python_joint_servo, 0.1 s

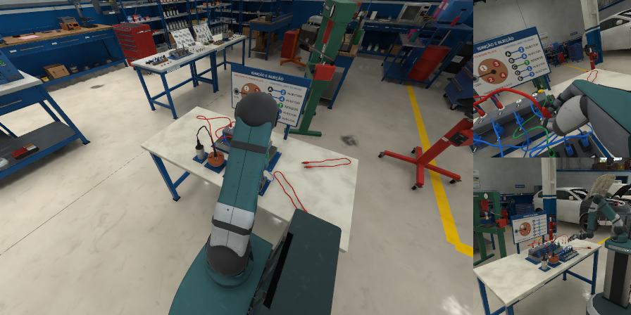R joints 78 34 144 -66 69, 196 -473 981, 69 -54 -49, -59 -80 4, 4, tips 16 33 124, 16 58 125, 6 45 62. Torso joints 673. Base. Head -61 46. Camera -22 102 1626, 34 -60 -72, -87 -49 0
arm.servo_j([1.365, 0.586, 2.508, -1.148, 1.207])
arm.gripper.move(0.004)
arm.move_thumb(0.016, 0.033, 0.124)
arm.move_index(0.016, 0.058, 0.125)
arm.move_middle(0.006, 0.045, 0.062)
torso.move(0.673)
base.move(0.000, 0.000, 0.000)
head.move(-1.057, 0.805)

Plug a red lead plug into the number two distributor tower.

arm.servo_j([1.363, 0.585, 2.510, -1.149, 1.208])
arm.gripper.move(0.000)
arm.move_thumb(0.018, 0.049, 0.119)
arm.move_index(0.019, 0.043, 0.119)
base.move(0.025, 0.001, 0.111)
